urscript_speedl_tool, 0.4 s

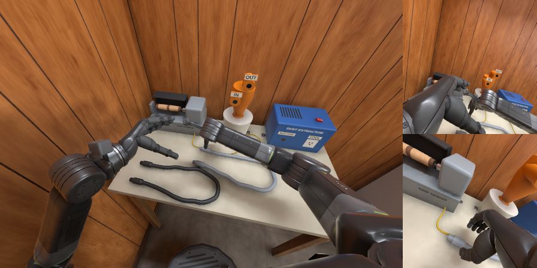R 33 565 491, -13 99 5, 37 0 93, 49, tips 15 14 125, 21 78 126, 4 78 125, -12 79 122, -27 80 109. L -83 321 300, 82 48 30, 18 28 -94, 96, tips 15 12 123, 21 -106 124, 4 -106 125, -13 -107 122, -28 -104 102. Base. Head -9 46. Camera 1464, 0 72 69, 100 0 0

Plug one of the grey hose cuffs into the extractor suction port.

speedl(in_tool([-0.015, -0.001, 0.108, 0.00, 0.01, -0.01]), a=5) # right
rq_move(150) # right
set_thumb([0.000, 0.008, -0.001]) # right
set_index([0.000, -0.007, 0.000]) # right
set_middle([0.000, -0.012, -0.001]) # right
set_ring([0.000, -0.004, 0.000]) # right
set_little([0.000, -0.005, 0.000]) # right
speedl(in_tool([0.000, 0.000, 0.000, 0.00, 0.00, 0.00]), a=5) # left
rq_move(0) # left
set_thumb([0.000, 0.000, 0.000]) # left
set_index([0.000, 0.000, 0.000]) # left
set_middle([0.000, 0.000, 0.000]) # left
set_ring([0.000, 0.000, 0.000]) # left
set_little([0.000, 0.000, 0.000]) # left
set_base([0.000, 0.000, 0.000])
set_head([0.00, 0.00])
